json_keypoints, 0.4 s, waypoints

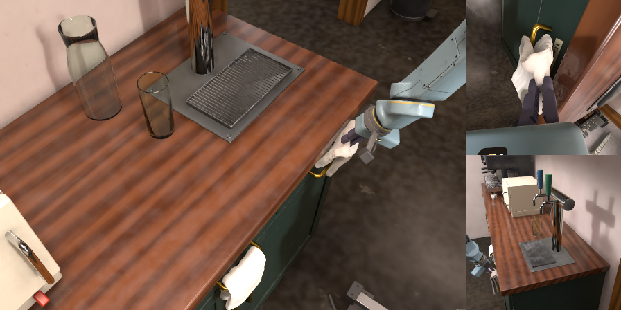R 619 -14 874, 48 10 -87, 74 49 47, 6. Base. Camera 418 683 1652, 39 -49 -78, -79 -62 0
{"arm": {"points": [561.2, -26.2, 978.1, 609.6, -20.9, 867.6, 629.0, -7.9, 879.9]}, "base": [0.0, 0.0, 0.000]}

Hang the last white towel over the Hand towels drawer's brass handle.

{"arm": {"points": [565.6, -25.6, 946.2, 616.5, -18.8, 837.3, 631.4, -8.7, 846.7]}, "base": [0.4, -0.1, 0.000]}
